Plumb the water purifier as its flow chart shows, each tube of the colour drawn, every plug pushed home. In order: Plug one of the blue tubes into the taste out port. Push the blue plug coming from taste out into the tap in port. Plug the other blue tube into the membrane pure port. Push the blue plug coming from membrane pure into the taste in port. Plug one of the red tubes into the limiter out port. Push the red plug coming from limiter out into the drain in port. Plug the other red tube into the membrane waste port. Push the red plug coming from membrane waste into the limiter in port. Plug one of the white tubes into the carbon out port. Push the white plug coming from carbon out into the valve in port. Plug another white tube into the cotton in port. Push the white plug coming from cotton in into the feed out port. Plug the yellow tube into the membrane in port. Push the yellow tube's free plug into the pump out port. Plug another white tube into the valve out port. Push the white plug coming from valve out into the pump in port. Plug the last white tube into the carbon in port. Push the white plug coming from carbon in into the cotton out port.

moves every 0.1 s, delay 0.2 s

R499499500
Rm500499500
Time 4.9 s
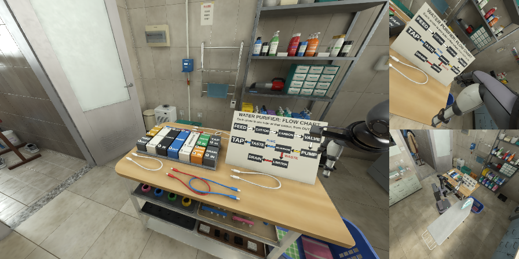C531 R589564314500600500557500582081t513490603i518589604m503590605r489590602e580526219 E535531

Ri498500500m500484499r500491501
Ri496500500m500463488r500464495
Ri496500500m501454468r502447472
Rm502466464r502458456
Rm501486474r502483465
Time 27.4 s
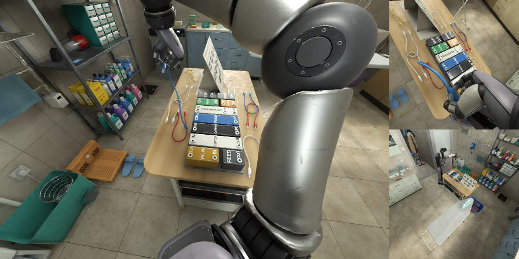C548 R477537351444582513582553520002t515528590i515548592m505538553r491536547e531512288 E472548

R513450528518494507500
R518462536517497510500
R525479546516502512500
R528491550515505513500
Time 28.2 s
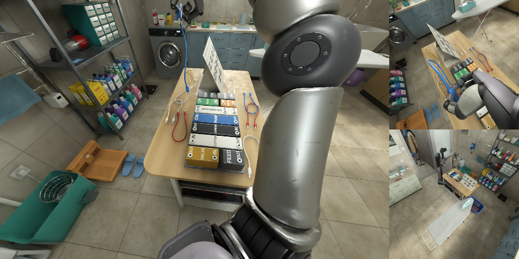C548 R489513375428560536569557544002t516528590i515548592m505538553r491536547e533514292 E472548

R499499499
hold
hold
hold
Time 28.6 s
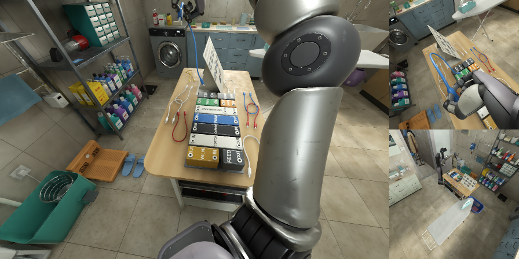C548 R489513376428559537569557544002t516528590i515548592m505538553r491536547e534514292 E472548

hold
hold
hold
hold
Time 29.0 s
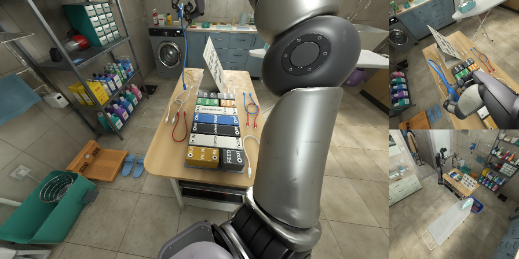C548 R489513376428559537569557544002t516528590i515548592m505538553r491536547e534514292 E472548

hold
hold
hold
hold
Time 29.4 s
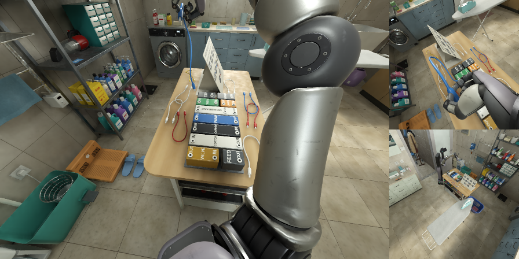C548 R489513376428559536569557544002t516528590i515548592m505538553r491536547e534514292 E472548

hold
hold
hold
Rt500517490
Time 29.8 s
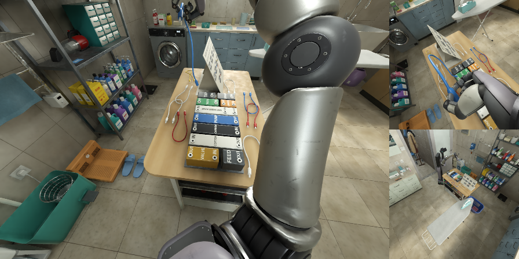C548 R489513376428559537569557544002t516528590i515548592m505538553r491536547e534514292 E472548

hold
hold
hold
hold
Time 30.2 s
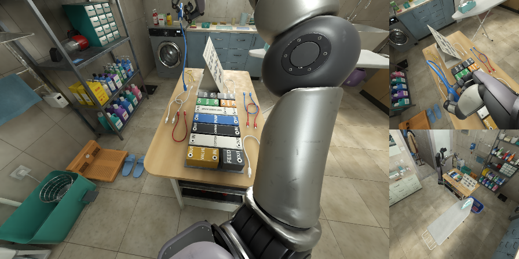C548 R489513376428559536569557544002t516528590i515548592m505538553r491536547e534514292 E472548

hold
hold
hold
hold
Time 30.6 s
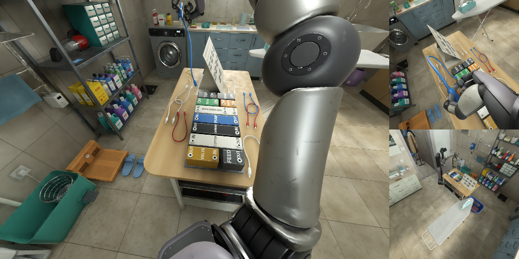C548 R489513376428559536569557544002t515528590i515548592m505538553r491536547e534514292 E472548

hold
hold
hold
hold
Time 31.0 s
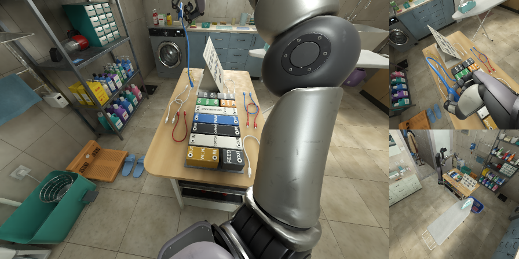C548 R489513376428559536569557544002t515528590i515548592m505538553r491536547e534514292 E472548

hold
hold
hold
hold
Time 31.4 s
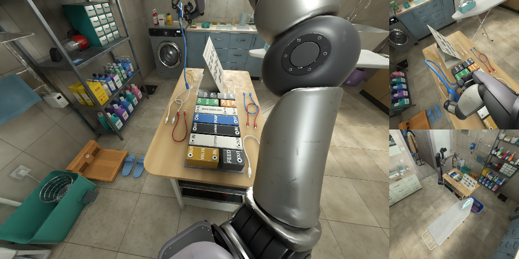C548 R489513376428559536569557544002t515528590i515548592m505538553r491536547e534514292 E472548

hold
hold
hold
hold
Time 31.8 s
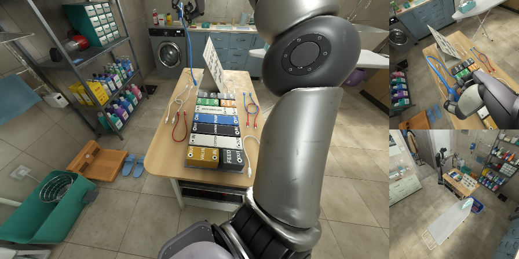C548 R489513376428559536569557544002t515528590i515548592m505538553r491536547e534514292 E472548

hold
hold
hold
hold
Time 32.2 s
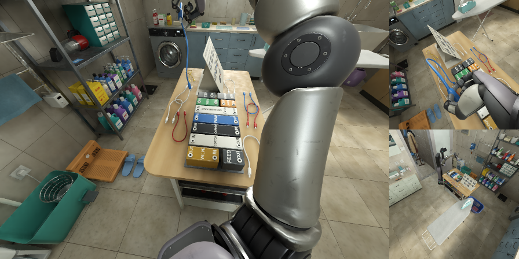C548 R489513376428559536569557544002t515528590i515548592m505538553r491536547e534514292 E472548

hold
hold
hold
hold
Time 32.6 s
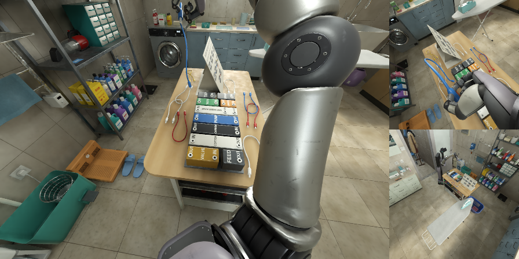C548 R489513376428559536569557544002t515528590i515548592m505538553r491536547e534514292 E472548

hold
hold
hold
R500499501502499502500e510501501
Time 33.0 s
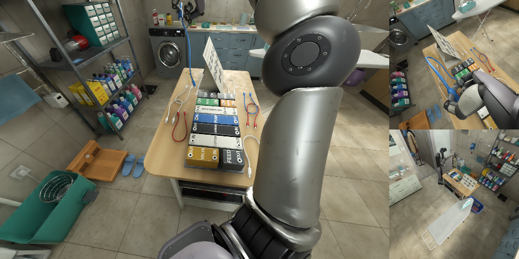C548 R489513376428559536569557544002t515528590i515548592m505538553r491536547e534514292 E472548

R502499503505499505500e518500499
R505500507508499510500
R507500510511499515500
R508501513513498518500
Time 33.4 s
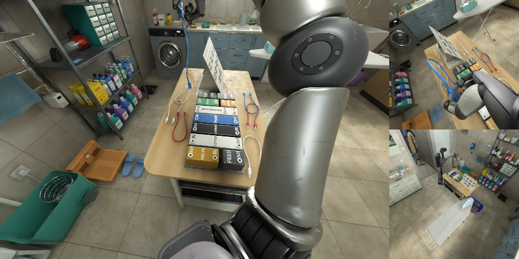C548 R489513377426555538567558546002t515528590i515548592m505538553r491536547e536515292 E472548

R509502514514498519500
R510502517514498518500
R511502520513499516500
R516501531510499512500
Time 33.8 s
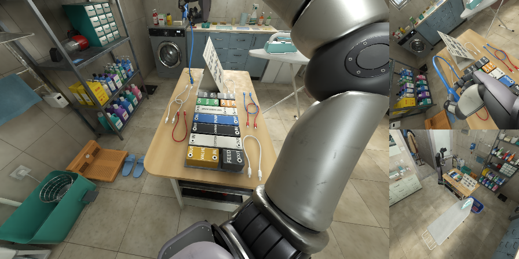C548 R492513382416533543553563556002t515528590i515548592m505538553r491536547e549516291 E472548

R521501542506500508500
R525504550504500504500
R525509551503500501500
R519524539504499498500
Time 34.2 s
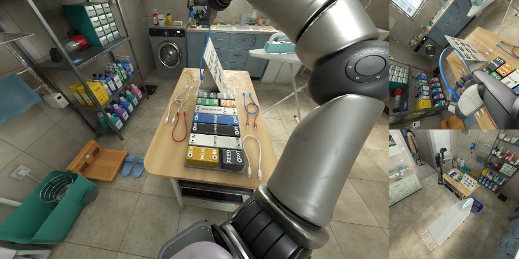C548 R498513393412516544544563564002t515528590i515548592m505538553r491536547e555520294 E472548

R513539526506499497500e512520514
R506554512508499496500e530516502
R503562504509499496500e534514496
R500567499509499496500e530512494
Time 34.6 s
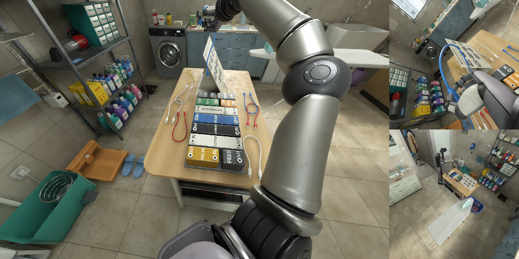C548 R504522407412516544544559567002t515528590i515548592m505538553r491536547e553528303 E472548

R498569498509498495500
R498569498509498495500
R498569499509498495500
R499567499510498495500
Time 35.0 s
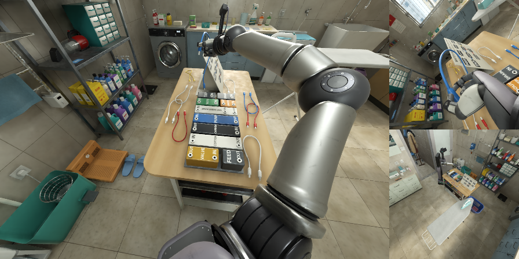C548 R504545407412515545546549574002t515528590i515548592m505538553r491536547e562532302 E472548

R499564498511498494500
R499557498513497493500
R500551498515497492500e441493515
R501547499516498492500
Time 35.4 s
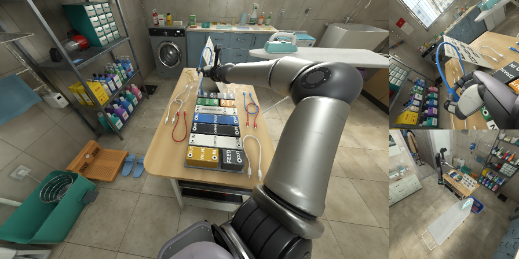C548 R504569407412516544547537580002t515528590i515548592m505538553r491536547e558530303 E472548

R501547500517498492500
R500547500517498492500
R500546500516498492500
R500538499513498494500
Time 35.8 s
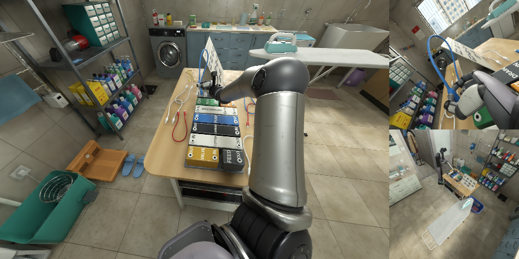C548 R505586407412516545547517587002t515528590i515548592m505538553r491536547e541530308 E472548

R500527499510498495500
R499515498
hold
R499500499501500500500
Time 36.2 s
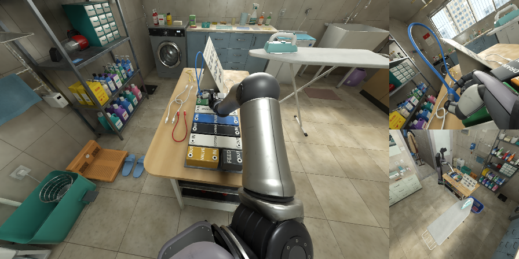C548 R505598407412516545545501589002t515528590i515548592m505538553r491536547e536540315 E472548

hold
hold
hold
hold
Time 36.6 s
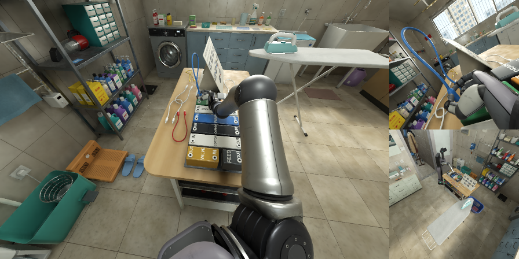C548 R504599408412516545545499589002t515528590i515548592m505538553r491536547e536542316 E472548

R500504497500500501500
R500509496500500502500
R500513496
R500511497500500502500
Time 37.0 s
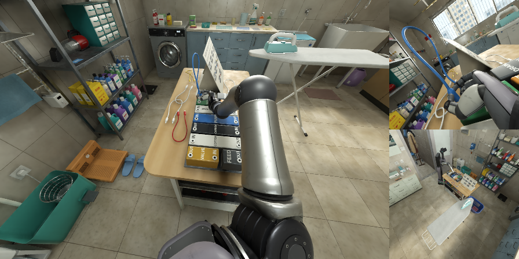C548 R505600407412515545545500589002t515528590i515548592m505538553r491536547e536542316 E472548

R500508498
R500506498
R499503499
hold
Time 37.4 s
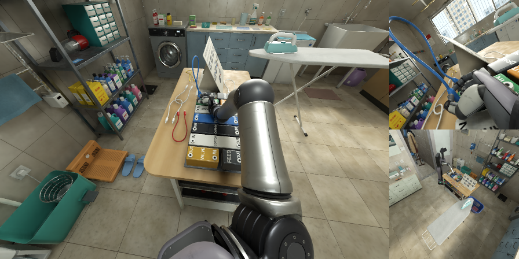C548 R505604407412513545545501589002t515528590i515548592m505538553r491536547e536545317 E472548

hold
R500501499
hold
hold
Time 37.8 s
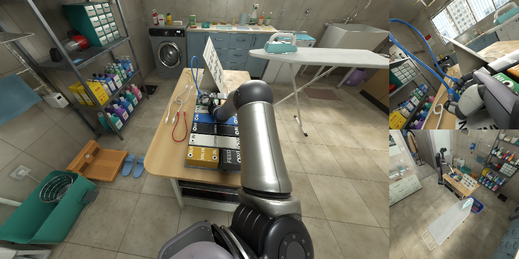C548 R504604407411513545545501589002t515528590i516548592m505538553r491536547e536545318 E472548

hold
hold
hold
R501501499497500494500t502515492i503484489
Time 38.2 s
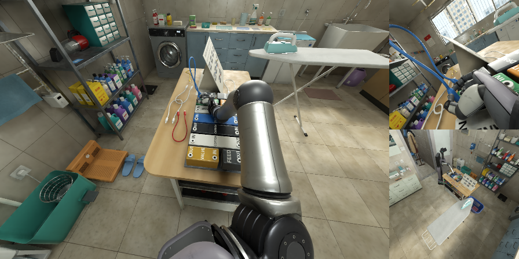C548 R504604407411513545545501589002t515528590i516548592m505538553r491536547e536545318 E472548

R501501498494500489500t502513493i503486490
R502500498491500483500t501512495i502487492
R502500497490500481500t501511495i502488493e484480490
R502499497490500481500t501510495i502489493
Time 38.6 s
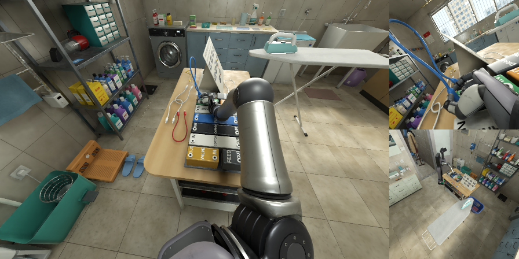C548 R505605407413521544545501589003t515528590i516548592m505538553r491536547e535544317 E472548

R502500498492501483500t500509496
R502501498494501488500i502489493
R502501498
Ri502490493
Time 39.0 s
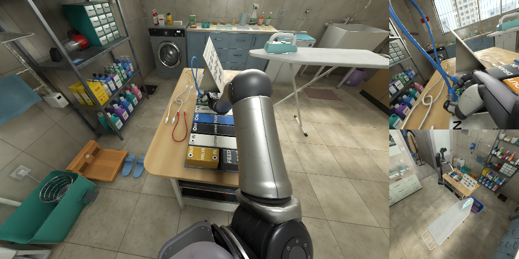C548 R505605406420543541545501589003t515527591i515549593m505538553r491536547e531538314 E472548

Rt500509496
hold
Ri498491495
Rt500509496
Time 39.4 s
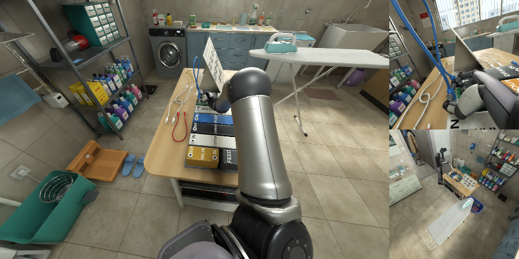C548 R506606406421547540546501589003t516527591i520547592m505538553r491536547e529536313 E472548

hold
hold
R500501499502500499500t501512494i499489493
R500503499504500498500t502520488i501482486m500500501r500500501
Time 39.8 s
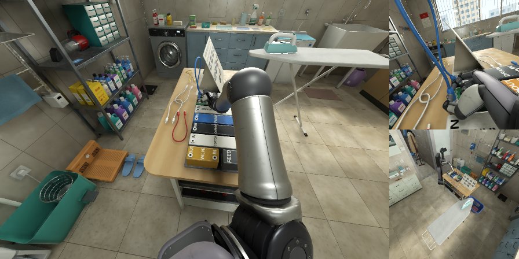C548 R506606406421547540546501589003t516527591i519547592m505538553r491536547e529536313 E472548

R500505499505500497500t503527481i504477479
R500507498505500497500r500500499
R500507497505500497500r500500499
R501507497505500497500m500500499
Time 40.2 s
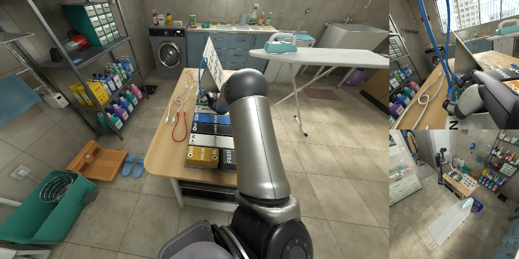C548 R506606406422546542546496589003t517527591i515548592m505538554r491536548e528537314 E472548

R500507497504500497500
R500508497503500497500
R498509498503500498500
R497510498503499498500
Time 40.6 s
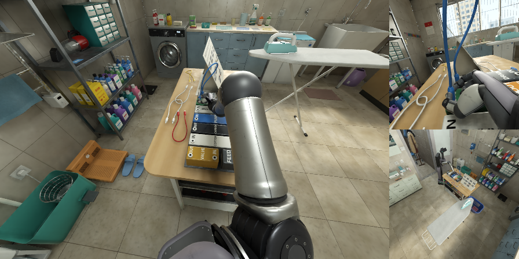C548 R507607407424546545546489588002t519528591i515548592m505538553r491536547e525539314 E472548

R497511499503500497500
R497511498503500497500
R497511498502500497500
R498511497502500498500
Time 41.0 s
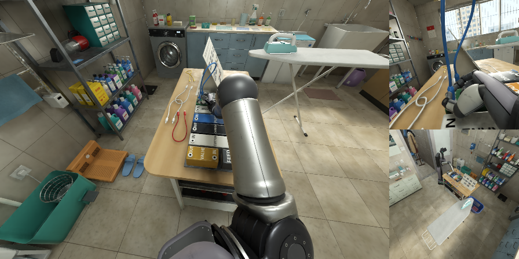C548 R506608407424545547545484588002t520529591i515548592m505538553r491536547e524540315 E472548

R499512497
R500512498500500499500
R499508499500500499500
R499508499500500498500
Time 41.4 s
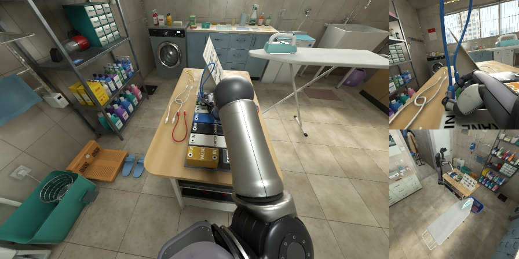C548 R506609407425545549545480587001t521529591i515549592m505538553r491536547e522541316 E472548

R499509498501500498500
R499508497502500498500
R499508497502500498500
R499508496502500498500
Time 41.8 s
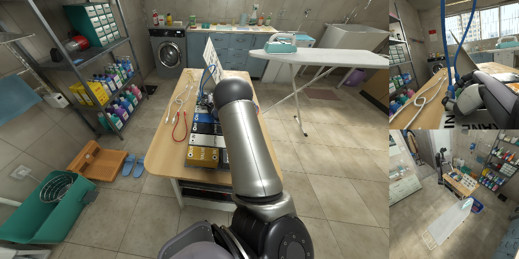C548 R506609407426545550545477586001t521529591i515549592m505538553r491536547e522542316 E472548

R500508496501500498500
hold
R500508497
hold
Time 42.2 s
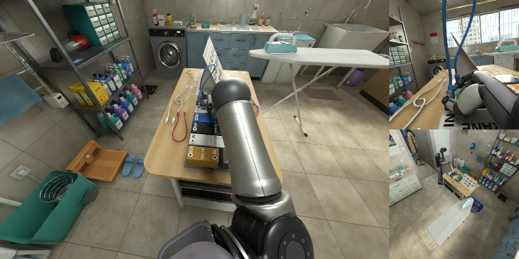C548 R506609406427544552544473586001t522530591i515550592m505538553r491536547e521543316 E472548

hold
R500503498499500500500
R500498499500500500500t499518488i505479486
R500497499t499507496i502492496
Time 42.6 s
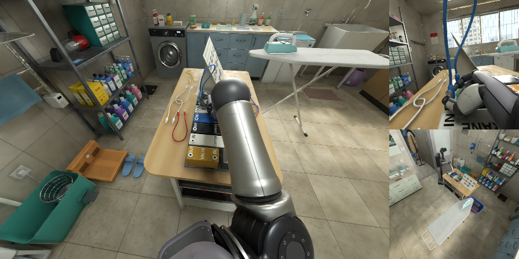C548 R506609406427544552544473586000t522531591i515550592m505538553r491536547e521543316 E472548

Rt500499500i500501500
Rt500498500i500502500
Rt500497500i499503500
Rt500496499i499504499
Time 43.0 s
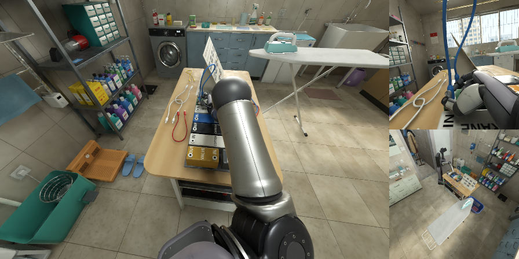C548 R506608406427544552544473586003t522529591i515551593m505538553r491536547e521542315 E472548

Rt496494500i499506499m500499504r500499504
Rt494495500i499504499m500498506
Ri500502500m500499506r500499505
Rt496499500m500500505r500499504
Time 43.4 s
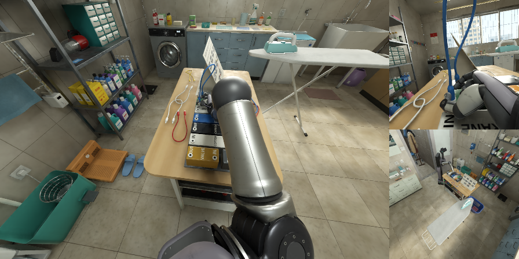C548 R506608406427544552544473586010t520524591i514556592m505537555r492535549e521542315 E472548

R500499499t498498500i500501500m500501504r500499504
R504497497t498499500
R509494494t499499500
R518489489
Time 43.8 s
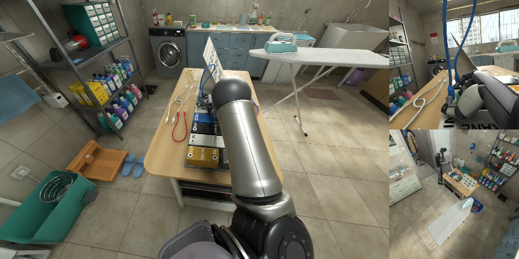C548 R506608406427544552544473586013t515521591i514557592m505536561r492534554e521542315 E472548

R523485486
R523485486
R518488489
R511493494
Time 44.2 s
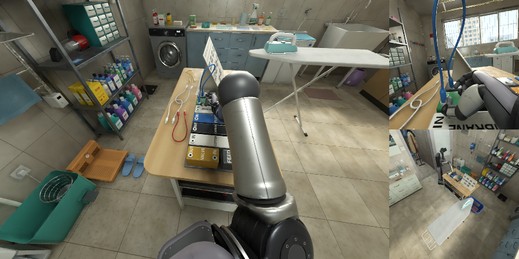C548 R512605403427544552544473586014t514521591i514558592m505537562r492534555e524538314 E472548

R504497497
hold
hold
R500497503499498500500
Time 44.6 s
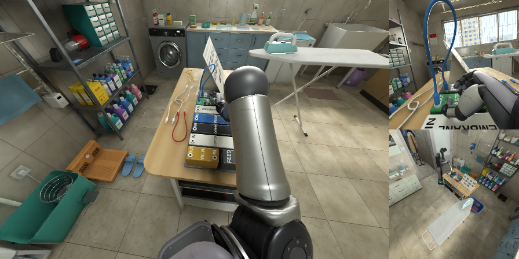C548 R516603401427544552544473586014t514521591i514558592m505537562r492534555e527535312 E472548

R501495508497496499500
R502494515494492497500e509503503
R504494520491489495500e512507505
R504495523490486493500
R505497525489485492500
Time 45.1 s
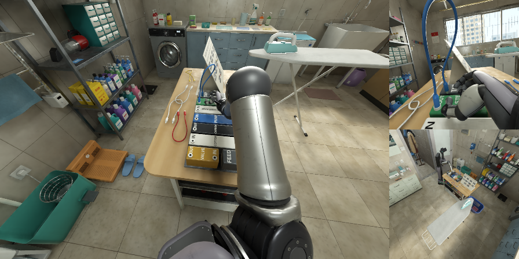C548 R516602403425546547540475588014t514521591i514558592m505537562r492534555e529536313 E472548

R506502525491487492500
R506508525492489492500
R504512521494492494500
R502512516
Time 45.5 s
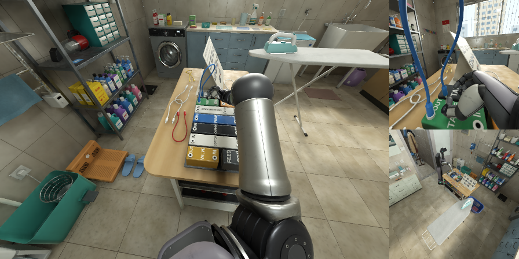C548 R518601411423557528523484596014t514521591i514558592m505537562r492534555e533541316 E472548

R501508508
hold
R499499499500500500500
hold
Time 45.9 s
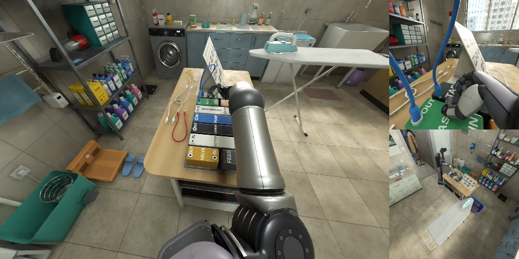C548 R519606417424563519515488598014t514521591i514558592m505537562r492534555e534552320 E472548

R500499499
hold
R500499499
R498498499
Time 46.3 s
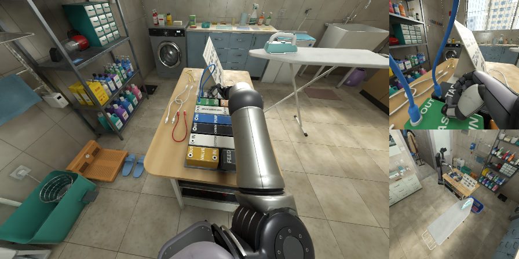C548 R519606417424563519515489598014t514521591i514558592m505537562r492534555e534552320 E472548

R493498500502500500500
R486499501
R481499501503500501500
R479499501
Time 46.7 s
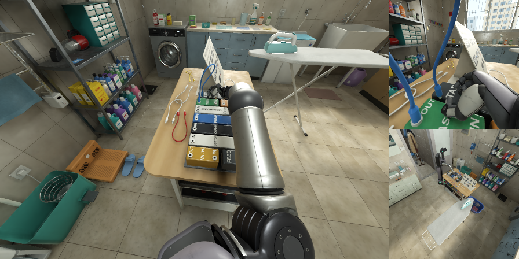C548 R518606417424562520515488598014t514521591i514558592m505537562r492534555e534552320 E472548

R483499501502500501500
R487499501
hold
hold
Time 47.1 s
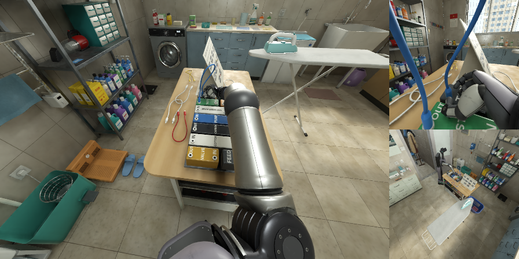C548 R512606418424561521515486598014t514521591i514558592m505537562r492534555e531552320 E472548

hold
Rt500504500i500496500
Rt500505500i500495500
Ri501495500
Ri501495500
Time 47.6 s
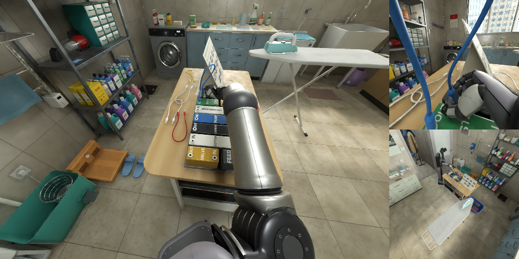C548 R511606419424561521515485598013t514521591i514557592m505537562r492534555e530553320 E472548

Rt500502500i501495500
Ri500495500
Rt500499500
Rt500500499i500498499
